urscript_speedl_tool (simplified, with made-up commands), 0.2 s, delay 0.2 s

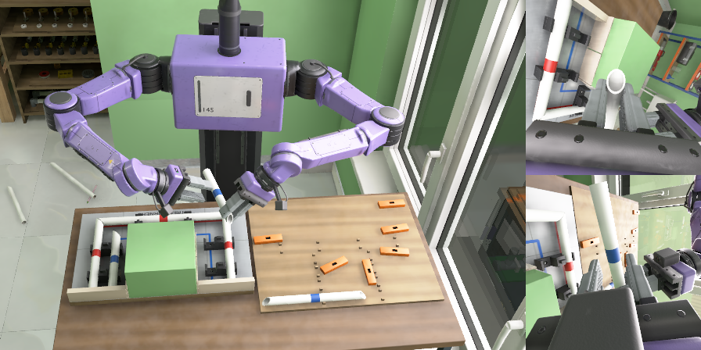R -110 1124 1109, 79 52 32, 49 -85 19, 34. L -41 1148 1053, -68 68 -28, -63 -74 -26, 21. Base. Camera 1349, 3 69 72, 100 -4 0

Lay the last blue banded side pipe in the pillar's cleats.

right: speedl(in_tool([0.001, -0.001, 0.057, 0.00, 0.00, 0.00]), a=5)
right: rq_move(162)
left: speedl(in_tool([0.000, 0.000, 0.000, 0.00, 0.00, 0.00]), a=5)
left: rq_move(255)
set_base([0.000, 0.000, 0.00])
